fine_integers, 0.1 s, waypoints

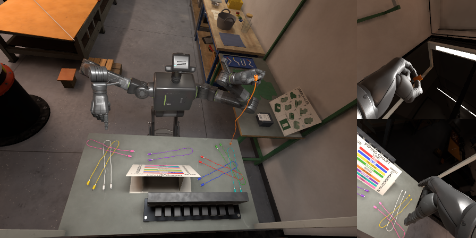R 316 -391 1326, 0 0 -100, 100 0 0, 72, tips 15 -12 123, 15 106 124, 6 43 74, -10 40 67, -22 39 60. L 323 284 1619, 90 -17 41, 5 -87 -48, 2, tips 18 -34 106, 19 -57 108, 6 -46 63, -10 -43 56, -22 -42 51. Base. Camera 819 -197 2057, -55 19 -81, 12 98 15
31619,-39110,132593,22195,22185,31,7169,1509,-1229,12299,1527,10555,12375,601,4326,7396,-973,4004,6665,-2164,3921,5964,32256,28376,161924,-14524,5695,-23672,247,1835,-3360,10634,1853,-5664,10834,642,-4550,6267,-992,-4334,5577,-2197,-4231,5087,0,0,0

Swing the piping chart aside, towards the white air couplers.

31741,-39909,132125,22751,22080,568,7157,1492,-1200,12307,1634,10563,12423,594,4300,7445,-978,4006,6648,-2134,3897,6051,32248,28429,161923,-14522,5701,-23669,83,1891,-3980,10325,2044,-4845,10430,642,-4461,6261,-1016,-4283,5549,-2161,-4230,5080,5,69,6
